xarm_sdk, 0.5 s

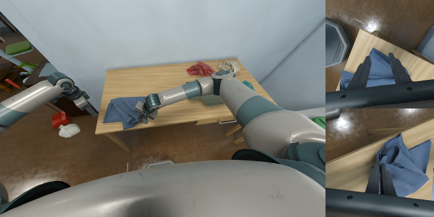R 490 93 860, 19 41 -89, 41 80 45, 5. L 544 379 922, 0 0 -100, 82 57 0, 47. Base. Head -9 57. Camera 125 -8 1525, 53 -8 -84, -15 -99 0
right.set_servo_cartesian([490.2, 93.3, 860.1, 153.3, -0.8, 153.4])
right.set_gripper_position(31)
left.set_servo_cartesian([544.2, 378.7, 921.8, -179.8, 0.2, 124.5])
left.set_gripper_position(313)
base.move(0.0, 0.0, 0.0)
head.move(-8.7, 57.3)

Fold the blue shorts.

right.set_servo_cartesian([476.8, 82.5, 855.4, 141.9, -0.9, 165.9])
right.set_gripper_position(0)
left.set_servo_cartesian([544.2, 378.9, 921.7, -179.8, 0.1, 124.5])
